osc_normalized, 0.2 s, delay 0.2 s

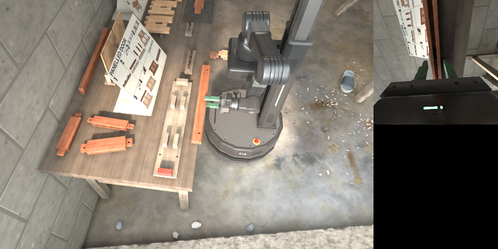R 272 322 792, 100 -2 0, 0 0 -100, 40. Base. Camera 253 1158 1849, 8 -55 -83, -99 -12 -2

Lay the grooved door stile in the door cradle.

[0.003, -0.005, 0.005, 0.000, 0.000, 0.000, 1.00, 0.000, 0.000, 0.000]
